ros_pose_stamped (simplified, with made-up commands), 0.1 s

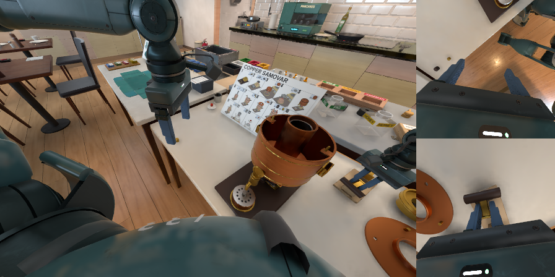R 518 -371 51, -7 9 -99, 76 65 0, 19. L 330 200 282, 0 0 -100, -99 -15 0, 90. Base. Head 22 45. Camera 105 30 506, 66 26 -70, 37 -93 0
right_pose: {position: {x: 0.5176, y: -0.3714, z: 0.0510}, orientation: {x: -0.417, y: -0.907, z: -0.027, w: 0.053}}
right_gripper: {position: 0.0188}
left_pose: {position: {x: 0.3303, y: 0.1997, z: 0.2820}, orientation: {x: 0.758, y: -0.652, z: 0.000, w: 0.003}}
left_gripper: {position: 0.0899}
base: {forward: 0.0000, left: 0.0000, turn_left: 0.000}
head: {pan: 0.381, tilt: 0.780}

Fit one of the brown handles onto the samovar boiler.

right_pose: {position: {x: 0.5177, y: -0.3713, z: 0.0511}, orientation: {x: -0.417, y: -0.907, z: -0.027, w: 0.053}}
right_gripper: {position: 0.0061}
